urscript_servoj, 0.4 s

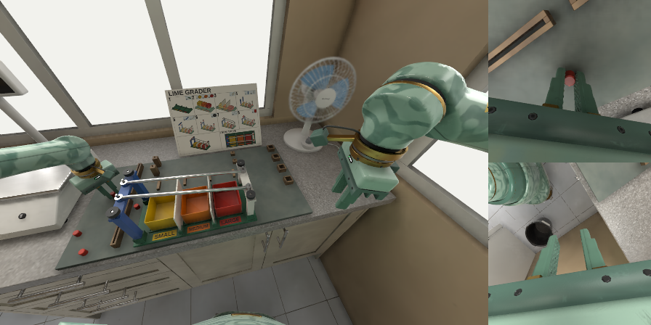R joints 96 52 -77 131 -124 124 134, 342 -198 234, 1 0 -100, 99 -14 1, 31. L joints 97 65 -121 75 120 -74 88, 462 510 29, 0 0 -100, -87 50 0, 15. Torso joints 403. Base. Camera 127 4 534, 72 3 -70, 4 -100 0
servoj([1.6788, 0.9084, -1.3476, 2.2798, -2.1566, 2.1724, 2.3422]) # right
rq_move(183) # right
servoj([1.6871, 1.1387, -2.1074, 1.3074, 2.0935, -1.2868, 1.5338]) # left
rq_move(221) # left
set_torso([0.403])
set_base([0.000, 0.000, 0.0000])

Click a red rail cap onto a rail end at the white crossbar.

servoj([1.6767, 0.9096, -1.3480, 2.2811, -2.1576, 2.1706, 2.3430]) # right
servoj([1.8290, 1.1774, -2.1441, 1.3706, 2.1337, -1.4059, 1.5938]) # left
rq_move(255) # left
set_base([0.000, 0.000, 0.0004])
